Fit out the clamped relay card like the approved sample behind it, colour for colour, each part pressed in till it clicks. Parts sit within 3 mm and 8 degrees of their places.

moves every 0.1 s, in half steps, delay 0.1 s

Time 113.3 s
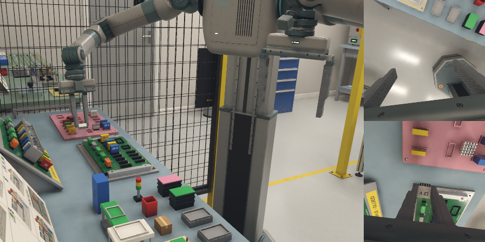C518 R407613566516594471588499547028e411529667 L566557451500600500414500551128e649504467

R444498475458500480500
R444498475458500480500
R444500475460500481500
R446502476460500481500
R446502476460500481500
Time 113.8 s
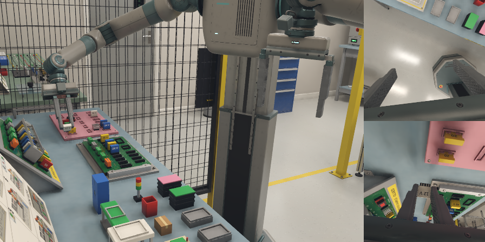C518 R394613561531577445588499548028e414535668 L566557451500600500414500551128e648504467

R450510476458500480500
R452516478458500480500
R461528479460500481500
R468534482464500481500
R484540488473500486500
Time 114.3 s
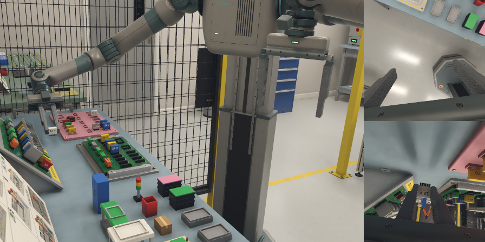C518 R383616556541551425588500548028e420553655 L566557452500600500414500551128e648504467

R495542494486500492500
R502534497494500498500
R504518501
hold
hold
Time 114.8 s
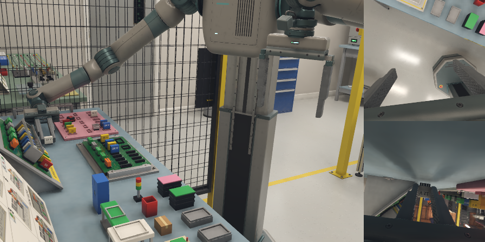C518 R380624554544538419588500548028e421560638 L566558451500600500414500551128e649504467

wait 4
R503496500
hold
hold
R503498500
R504500501
R504504501
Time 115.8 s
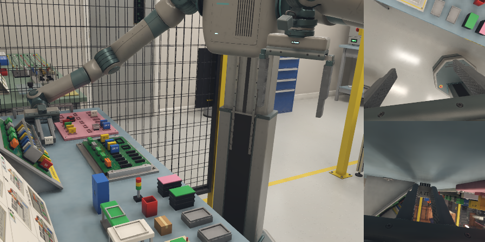C518 R380624554544538419588500548028e421560638 L566557451500600500414500551128e648504467

R503504502500498500510
R502502501500498500508
hold
hold
R502496504
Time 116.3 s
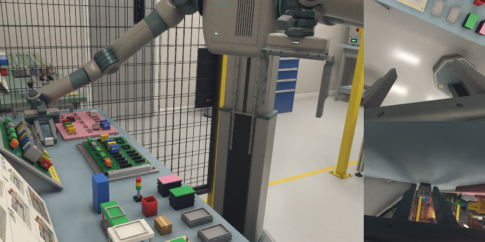C518 R381625554545538419587500549036e421560636 L566557451500600500414500551128e648504467

R497490515
R488484526
R484480535
R484480535502500501500
R488482526514500508500
